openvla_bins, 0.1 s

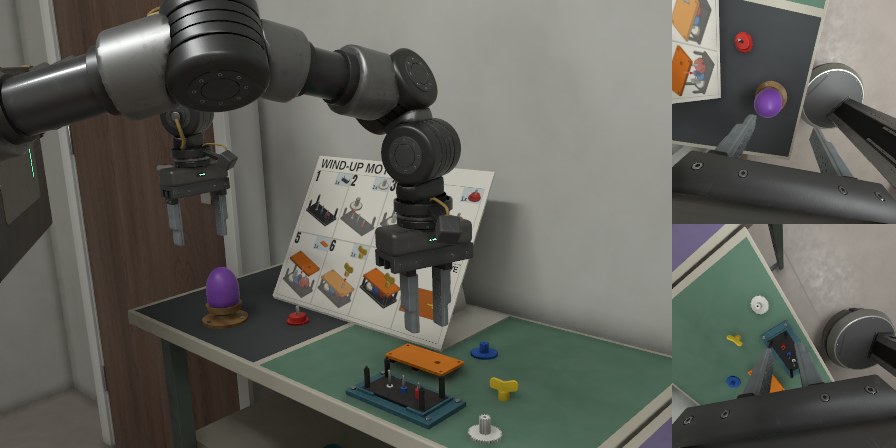R 112 117 889, 6 97 23, -90 15 -40, 30. L -238 16 1262, 6 97 23, -75 20 -63, 75. Camera 1271, -6 -97 -23

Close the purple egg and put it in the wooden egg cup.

128 128 128 128 128 128 71 125 126 125 128 128 128 174
